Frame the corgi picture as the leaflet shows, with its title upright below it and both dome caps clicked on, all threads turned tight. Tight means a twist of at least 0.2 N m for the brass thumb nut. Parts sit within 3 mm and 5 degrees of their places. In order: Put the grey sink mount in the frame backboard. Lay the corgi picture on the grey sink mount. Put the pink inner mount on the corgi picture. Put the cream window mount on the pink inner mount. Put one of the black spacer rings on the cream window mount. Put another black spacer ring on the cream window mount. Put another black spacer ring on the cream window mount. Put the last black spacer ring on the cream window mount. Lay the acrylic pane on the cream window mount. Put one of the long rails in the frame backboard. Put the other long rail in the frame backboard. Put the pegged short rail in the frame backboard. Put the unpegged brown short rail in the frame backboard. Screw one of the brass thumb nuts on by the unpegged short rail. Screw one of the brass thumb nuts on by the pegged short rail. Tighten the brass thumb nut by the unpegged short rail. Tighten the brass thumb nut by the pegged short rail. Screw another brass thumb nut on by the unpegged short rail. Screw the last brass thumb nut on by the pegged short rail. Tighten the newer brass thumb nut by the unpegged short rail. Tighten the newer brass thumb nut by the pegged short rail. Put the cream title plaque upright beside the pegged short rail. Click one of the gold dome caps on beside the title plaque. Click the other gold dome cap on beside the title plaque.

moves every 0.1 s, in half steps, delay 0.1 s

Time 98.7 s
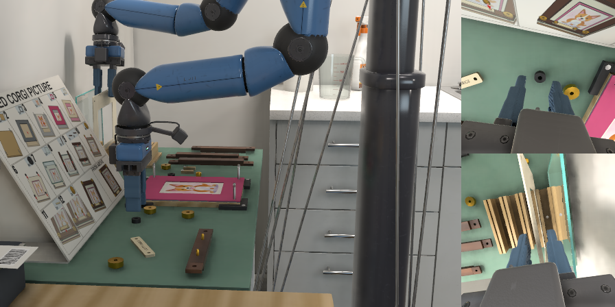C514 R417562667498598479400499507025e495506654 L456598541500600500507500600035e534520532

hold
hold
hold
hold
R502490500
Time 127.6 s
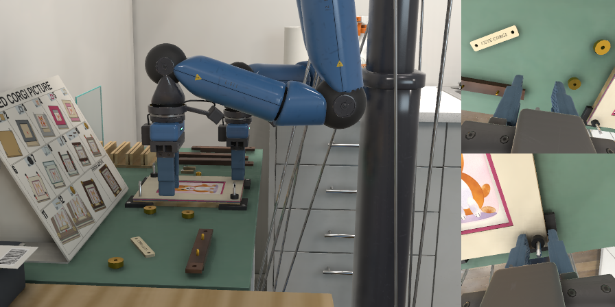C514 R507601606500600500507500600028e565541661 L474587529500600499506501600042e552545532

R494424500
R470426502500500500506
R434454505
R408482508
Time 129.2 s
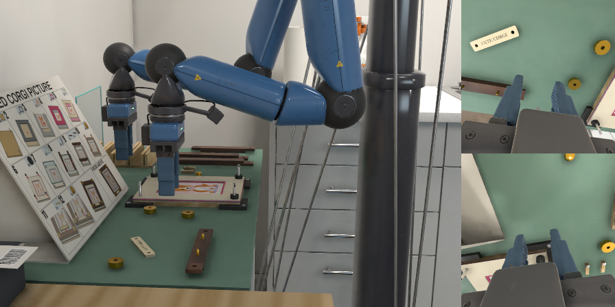C514 R436591613501600500507500600034e513542632 L474587529500600499506501600042e552545532

R394512509
R398512509
R404512509
R424514505
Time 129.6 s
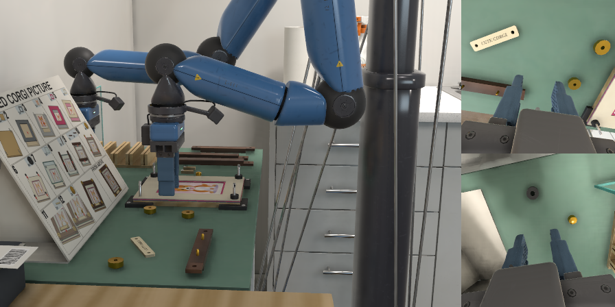C514 R413594616501600500507500600034e491531630 L474587529500600499506501600042e552545532

R456522503
R482522501
hold
hold
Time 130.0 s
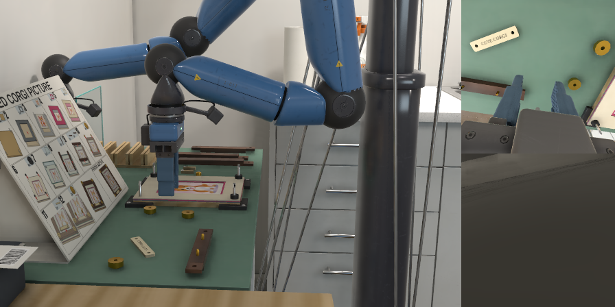C514 R402598617501600500507500600034e478520629 L474587529500600499506501600042e552545532

hold
hold
R500510500
R500520500
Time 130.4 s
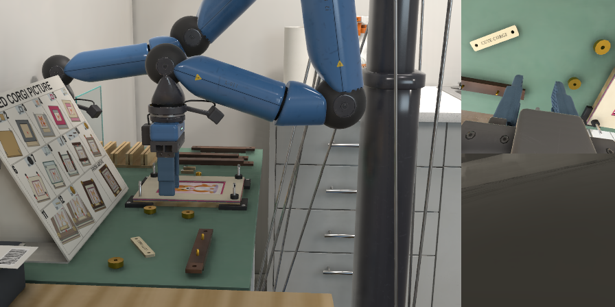C514 R402598617500600500507500600034e478520629 L474587529500600499506501600042e552545532

R500524500500500502500
R500524500
R500522500
R500518500
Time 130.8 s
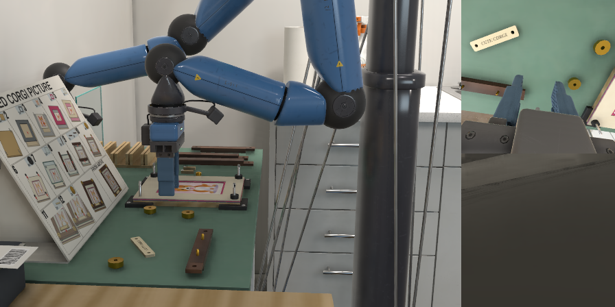C514 R402604617500600500507500600034e477519629 L474587529500600499506501600042e552545532

R500510500
hold
hold
R500500500500500500475
hold
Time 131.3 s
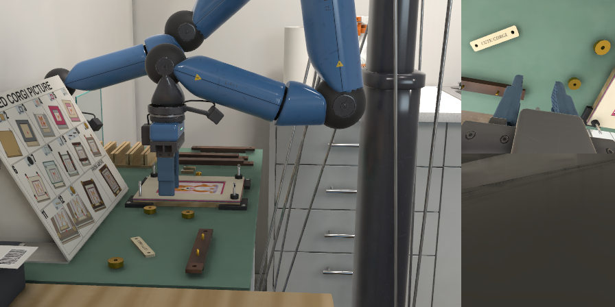C514 R402606617499600500507500600034e475517628 L474587529500600499506500600042e552545532

hold
hold
hold
hold
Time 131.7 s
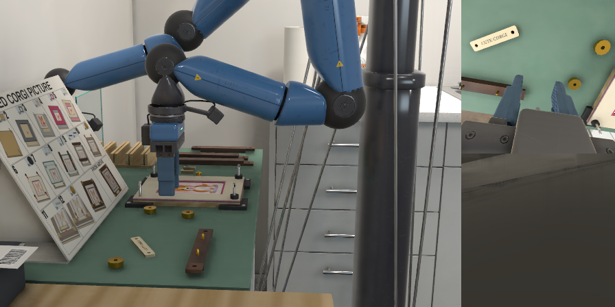C514 R402606617499600500507500600017e475517628 L474587529500600499506500600042e552545532

R500490500
R500472500
R504450500
R508426499
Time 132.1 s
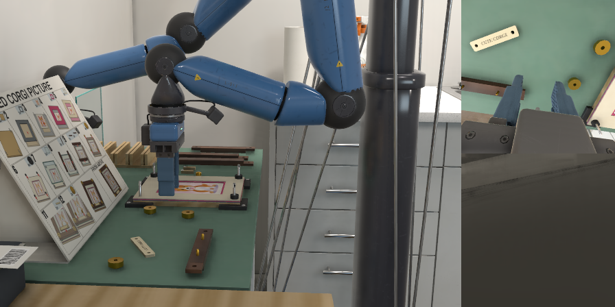C514 R401603617499600500507500600017e477519629 L474587529500600500506500600042e552545532

R532432496
R569462489
R597488483
R605498481
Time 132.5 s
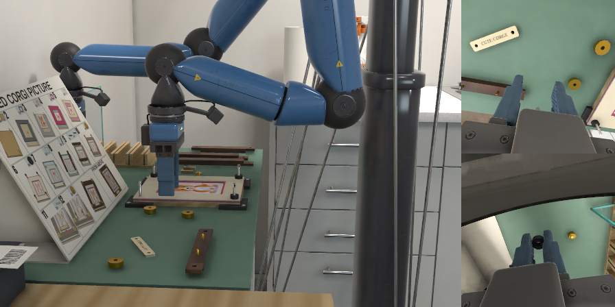C514 R409591616499600500507500600017e489529630 L474587529500600500506500600042e552545532

R607500483
R607502483
R605502483
R605502483
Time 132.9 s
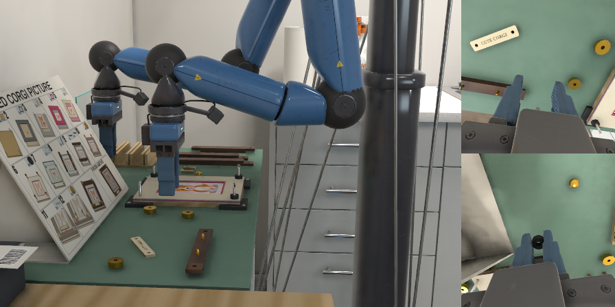C514 R432590612499600500507500600017e510541631 L474587529500600500506500600042e552545532

R605500477
R600498469
R577494449
R539490421
